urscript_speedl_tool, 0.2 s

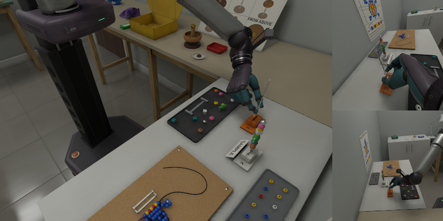R 260 404 439, 49 70 -52, -72 -2 -70, 9, tips 15 30 124, 15 63 125, 7 45 63, -10 43 56, -22 42 51. Camera 477, -3 68 73, 100 4 0

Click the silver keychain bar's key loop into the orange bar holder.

speedl(in_tool([0.000, 0.000, 0.000, 0.00, 0.00, 0.00]), a=5)
rq_move(255)
set_thumb([0.000, 0.000, 0.000])
set_index([0.000, 0.000, 0.000])
set_middle([0.000, 0.000, 0.000])
set_ring([0.000, 0.000, 0.000])
set_little([0.000, 0.000, 0.000])
